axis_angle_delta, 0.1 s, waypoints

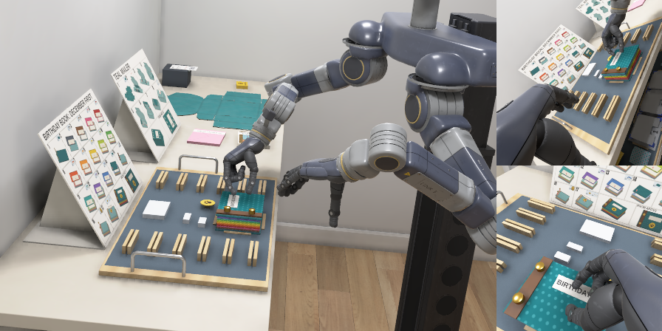R 432 -55 87, -3 50 -87, 96 -21 -16, 12, tips 15 28 124, 20 65 125, 6 44 70, -10 41 63, -21 39 57. L 376 324 207, 14 -22 -97, -54 80 -26, 96, tips 15 12 123, 21 -106 124, 4 -106 125, -13 -107 122, -28 -104 102. Base. Camera 835 1600 763, -23 -91 -34, -97 22 7

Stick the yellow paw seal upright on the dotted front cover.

right position: 1.7 -1.4 1.0; rotation: 0.15 0.13 0.98 3.6; gripper: 1.7; thumb: 0.0 -0.3 0.0; index: -0.4 0.4 0.0; middle: 0.0 0.0 0.4; ring: 0.0 0.0 0.2; little: 0.0 0.0 0.2
left position: 0.0 0.0 0.0; thumb: 0.0 0.0 0.0
base: 0.0 0.0 0.0
